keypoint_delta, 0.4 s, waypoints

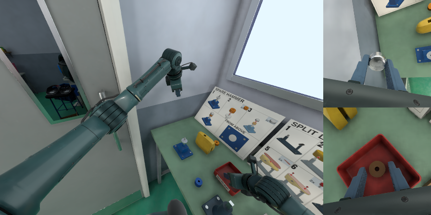R 337 562 250, 3 82 56, 100 0 -6, 44. L 89 251 535, 25 86 44, 3 45 -89, 32. Base. Camera 589, 0 55 83, 100 0 0

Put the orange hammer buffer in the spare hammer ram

R510471524483503490492503502 L499499499500495510501504492 B500500500
